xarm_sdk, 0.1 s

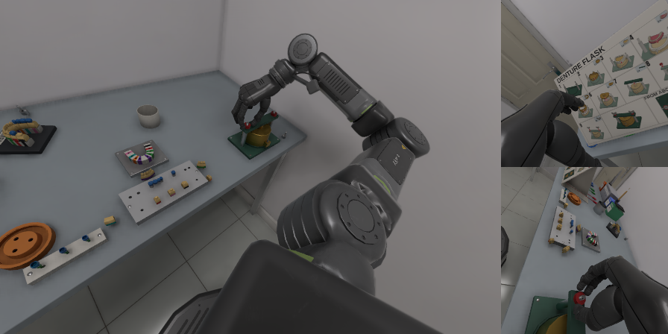R 333 -500 865, 4 0 -100, 61 79 3, 20, tips 14 30 124, 24 65 125, 6 65 125, -10 42 60, -22 40 54. L 397 362 970, 34 0 -94, -94 0 -34, 96, tips 15 12 123, 21 -106 124, 4 -106 125, -13 -107 122, -28 -104 102. Base. Head -60 43. Camera 151 -72 1204, 20 -63 -75, -84 -50 21
right.set_servo_cartesian([332.8, -500.2, 865.5, 178.5, 1.8, 142.5])
right.set_gripper_position(180)
right.move_thumb(14.3, 29.6, 123.8)
right.move_index(23.8, 64.9, 125.0)
right.move_middle(5.8, 65.1, 125.5)
right.move_ring(-9.8, 41.5, 59.9)
right.move_little(-21.6, 40.0, 53.9)
left.set_servo_cartesian([396.8, 361.8, 970.0, -159.9, 0.1, -89.8])
left.set_gripper_position(850)
left.move_thumb(15.0, 12.0, 123.1)
left.move_index(21.1, -105.6, 124.2)
left.move_middle(4.0, -106.2, 125.3)
left.move_ring(-12.6, -106.9, 121.5)
left.move_little(-28.1, -104.4, 102.2)
base.move(0.0, 0.0, 0.0)
head.move(-59.8, 42.9)

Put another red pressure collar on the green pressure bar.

right.set_servo_cartesian([332.7, -500.5, 864.8, 178.4, 1.8, 142.5])
right.set_gripper_position(229)
right.move_thumb(14.4, 24.7, 123.9)
right.move_index(23.7, 65.2, 125.3)
right.move_middle(5.8, 66.2, 125.4)
right.move_ring(-9.9, 41.6, 59.9)
right.move_little(-21.3, 40.0, 53.7)
left.set_servo_cartesian([396.8, 361.5, 970.2, -159.9, 0.0, -89.8])
base.move(-0.1, 0.0, 0.0)
